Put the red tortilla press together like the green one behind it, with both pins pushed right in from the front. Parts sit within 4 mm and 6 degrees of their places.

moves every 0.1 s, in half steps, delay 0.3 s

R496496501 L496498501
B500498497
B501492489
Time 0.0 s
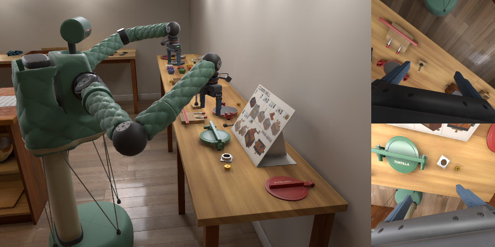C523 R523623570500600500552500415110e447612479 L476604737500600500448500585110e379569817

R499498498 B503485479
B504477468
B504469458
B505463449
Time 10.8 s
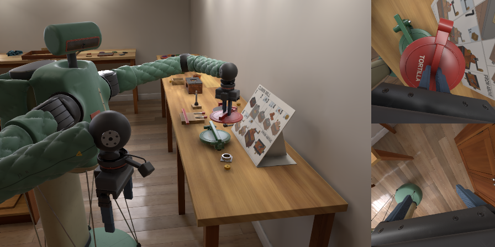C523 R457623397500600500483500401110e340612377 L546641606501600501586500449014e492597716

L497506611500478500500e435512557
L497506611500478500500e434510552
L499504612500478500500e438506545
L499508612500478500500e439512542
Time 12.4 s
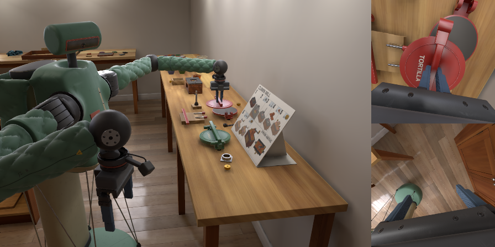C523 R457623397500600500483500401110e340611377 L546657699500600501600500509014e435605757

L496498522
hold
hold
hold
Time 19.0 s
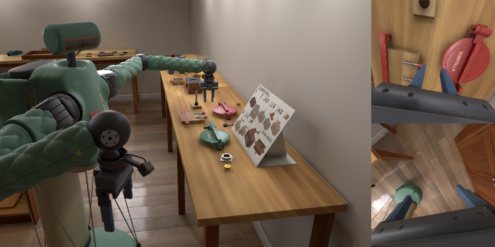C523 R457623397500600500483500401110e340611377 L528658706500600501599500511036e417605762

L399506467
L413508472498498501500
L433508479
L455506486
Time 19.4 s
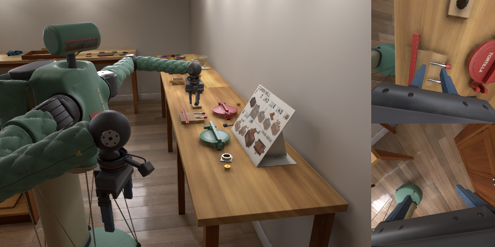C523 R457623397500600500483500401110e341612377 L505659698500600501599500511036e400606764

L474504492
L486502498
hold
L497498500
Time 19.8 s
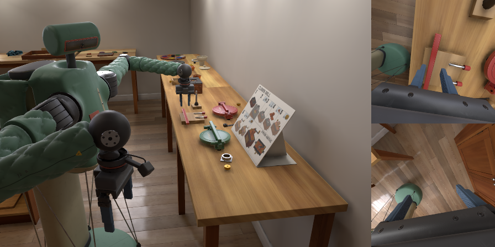C523 R457623397500600500483500401110e341612377 L493661694500600500599500512036e389606765

hold
hold
hold
hold
hold
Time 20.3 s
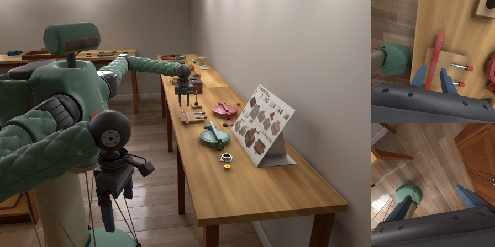C523 R457623397500600500483500401110e341612377 L492661694499600500599501512036e388606765

L498506501
L498518501
Re503498500 L501532502499500498500e504506499
L501542502
L501546502
L498544501
L501530502
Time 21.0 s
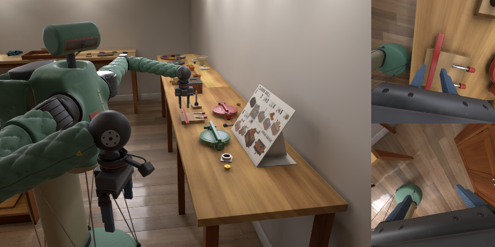C523 R457623397500600500483500401110e341612377 L492665694500600500599500512036e388606765

L498518501
L498508501
hold
hold
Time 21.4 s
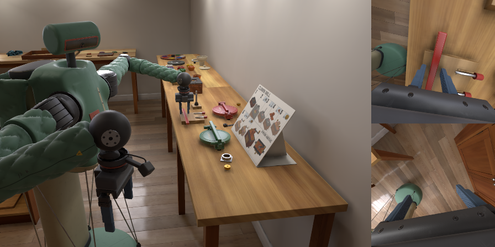C523 R457623397500600500483500401110e341612377 L492674694500600500599500512036e389606765

L498498501502500499464
hold
hold
hold
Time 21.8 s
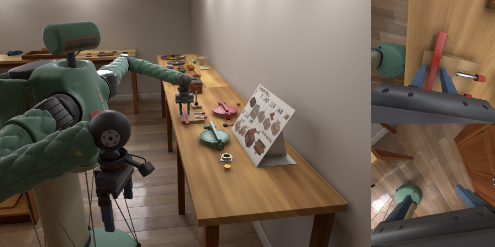C523 R457623397500600500483500401110e341612377 L492675694500600500599500512036e389606765

hold
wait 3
L497486500
L497470500
L500444500497498500500
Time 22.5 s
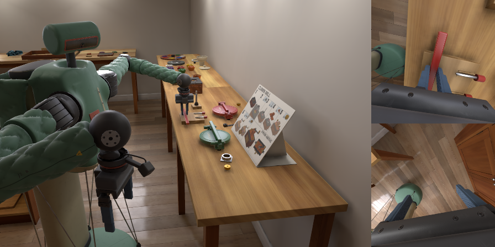C523 R457623397500600500483500401110e341612377 L492675694500600500599499512018e389606765

L504418502497494500500e504506499
L515408504500472500500e520508500
L532408507500448500500e536508501
L547438508500428500500
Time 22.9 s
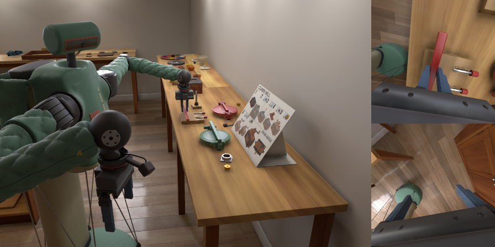C523 R457623397500600500483500401110e341612377 L492668694500600500599500513018e388606765

L555470512500416500500
L558490512500410500500
L555494512499408498500
L555494512500410497500
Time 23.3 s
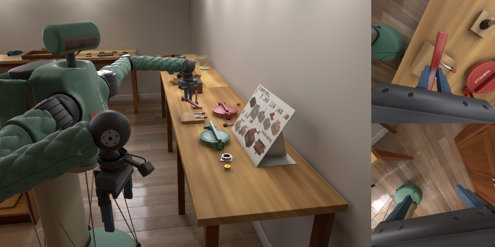C523 R457623397500600500483500401110e341612377 L500653695500600501586500552018e394607765

L554494513500410497500
L554496510499412498500
L557496511499410498500
L557494511500410500500
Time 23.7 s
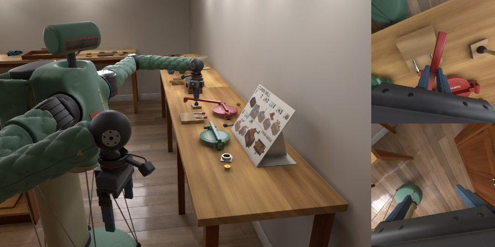C523 R457623397500600500483500401110e341612377 L513653698500600501535499594018e404606764

L555494512500408500500
L554494510500412497500
L555494512500410497500
L555494512502410499500
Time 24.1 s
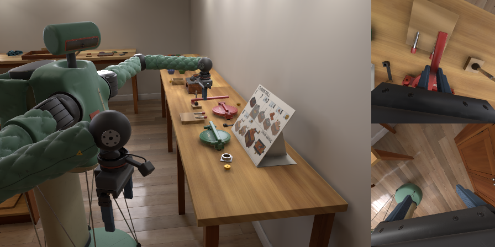C523 R457623397500600500483500401110e341612377 L525653700499600500468499595018e415605762

L555498512502410499500
Re505496496 L553502511502416499500e549496486
L550506511500420497500
L542508507500432497500
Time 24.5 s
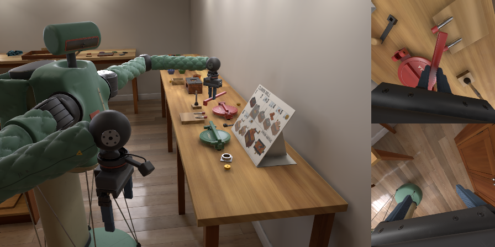C523 R457623397500600500483500401110e341612377 L537653703499600500417499555018e424606760

L531512505502448499500
L521508505500464500500
R497498500 L512502503500478500500
L504498502502490499500
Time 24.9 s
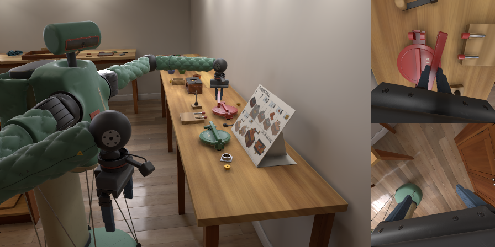C523 R457623397500600500483500401110e340612377 L547656705499600500400499504018e432605758

hold
hold
hold
hold
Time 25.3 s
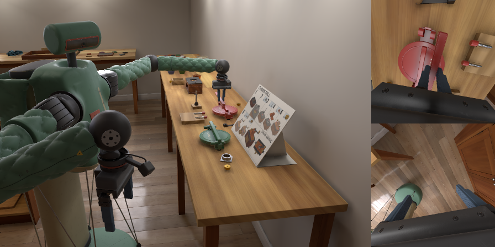C523 R457623397500600500483500401110e340612377 L550657705499600500401499489018e435606757

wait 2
L504494499501500504500
L513494501500500507500
L523500501500500510500
Re508496497 L530504501499500513500e554496479
L531508502500500510500
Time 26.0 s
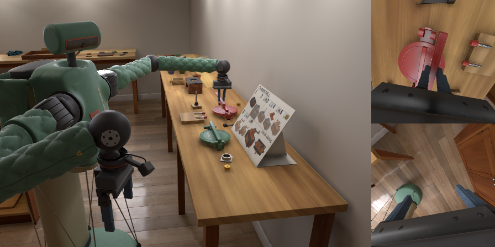C523 R457623397500600500483500401110e340612377 L551657705497600500401497490018e436606757

L524506502500500507500
L514510502
L506510501501500502500
L500508500501500502500
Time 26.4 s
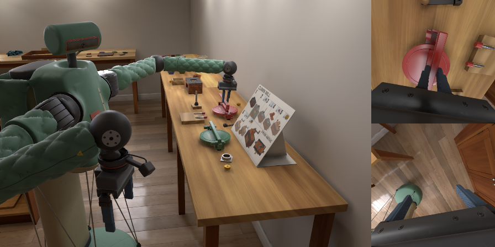C523 R457623397500600500483500401110e340612377 L557659706490599499401490490018e444605753

L499506498
L502504499
L503500500
L503498500
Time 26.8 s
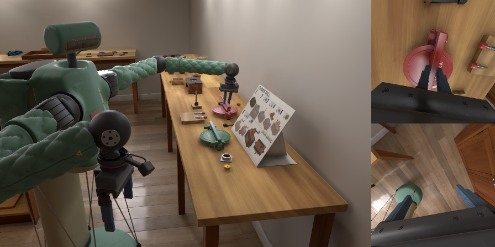C523 R457623397500600500483500401110e340613377 L559662706488599499401488489018e447606752

L501500502502500499500
L497504500503500493500
L494506499503498488500
L493508500502498486500
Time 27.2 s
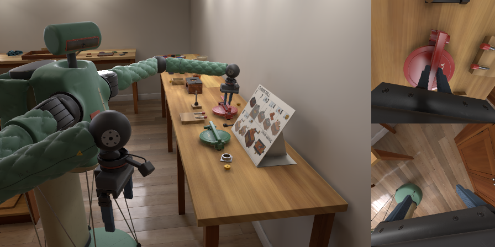C523 R457623397500600500483500401110e340612377 L560664706488599499401488490018e448606751

L493508500502500486500
L494508499502500489500
L497508500
hold
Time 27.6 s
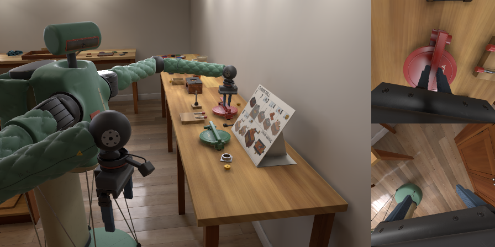C523 R457623397500600500483500401110e340613377 L559666706496600500401496489018e444607753

hold
L497494500
hold
L497498500499500498518
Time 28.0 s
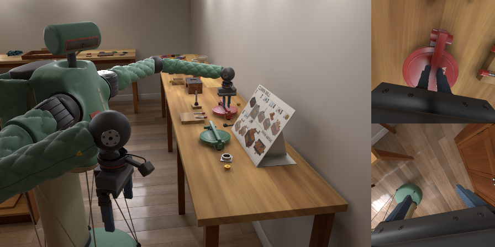C523 R457623397500600500483500401110e340612377 L559669706500600500401500489018e442607754

hold
L498498501500500500500
L498498501
hold
hold
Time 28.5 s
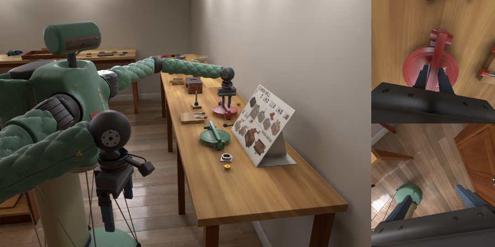C523 R457623397500600500483500401110e340612377 L559669706500600500401500489035e442607754

hold
L497484500
L497470500
L494446499500504500500
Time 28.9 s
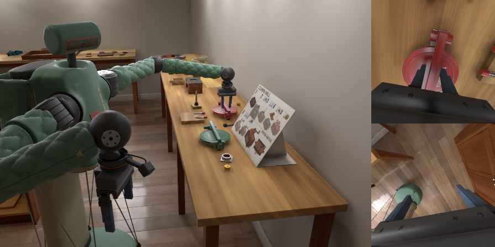C523 R457623397500600500483500401110e340612377 L559669706500600500401500489036e442607754

L489432498500514500500
L464446494500542500500
L440470489500572500500
L428492486500588500500
